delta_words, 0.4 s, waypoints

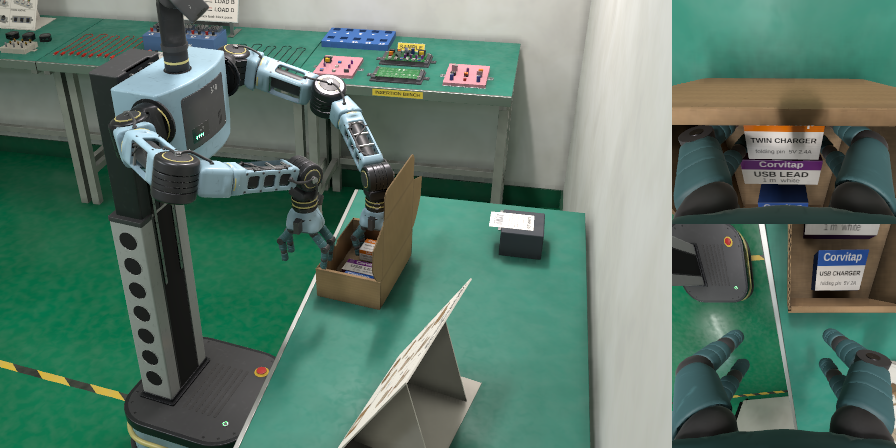R -92 1053 1556, 0 100 0, 93 0 -37, 82, tips 19 -49 131, 19 49 132, -19 49 131, -19 -49 131. L 80 1166 1740, 0 100 0, 93 0 -38, 71, tips 19 44 131, 19 -43 131, -19 -43 131, -19 43 131. Base. Camera 1193, -1 53 85, 100 2 0

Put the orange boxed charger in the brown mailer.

R right 0 tipaway 0 close 1i500500500m500500500r500500500 L down 3 tipaway 0 open 12t500506500i500494500m500494500r500506500 B500500500
